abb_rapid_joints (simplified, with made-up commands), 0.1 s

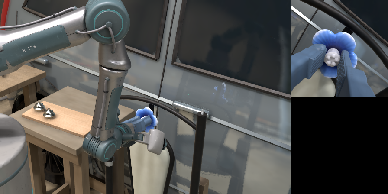R joints 70 64 125 134 89 -26, 377 -440 914, 91 -40 -14, -34 -88 33, 23. Torso joints 261. Base. Camera -802 -616 1623, 88 14 -46, 17 -99 3
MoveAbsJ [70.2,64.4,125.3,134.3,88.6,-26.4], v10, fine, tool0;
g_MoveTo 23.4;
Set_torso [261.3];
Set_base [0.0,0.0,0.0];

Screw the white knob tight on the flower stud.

MoveAbsJ [70.3,65.3,124.7,134.2,88.7,0.8], v50, fine, tool0;
g_MoveTo 0.0;
Set_base [0.1,-0.2,0.0];
